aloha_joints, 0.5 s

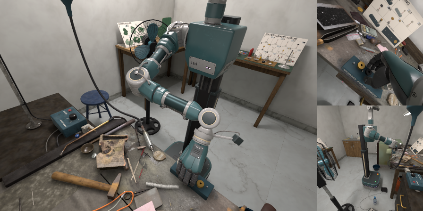R joints 65 -5 -97 92 -152 86 -90, 434 235 842, 0 0 -100, 98 20 0, 29, tips 15 25 124, 21 69 125, 4 69 126, -13 70 122, -27 72 110. Torso joints 711. Base. Camera 765 334 1371, -62 -53 -58, -68 74 5
[1.134, -0.082, -1.694, 1.605, -2.656, 1.496, -1.568, 0.31, 0.015, 0.025, 0.124, 0.021, 0.069, 0.125, 0.004, 0.069, 0.126, -0.013, 0.070, 0.122, -0.027, 0.072, 0.110, 0.711, 0.000, 0.000, 0.000]

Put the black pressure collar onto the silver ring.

[1.133, -0.082, -1.696, 1.603, -2.659, 1.494, -1.565, 0.21, 0.015, 0.030, 0.124, 0.021, 0.066, 0.125, 0.004, 0.063, 0.125, -0.013, 0.065, 0.122, -0.027, 0.068, 0.110, 0.711, 0.000, 0.000, 0.000]
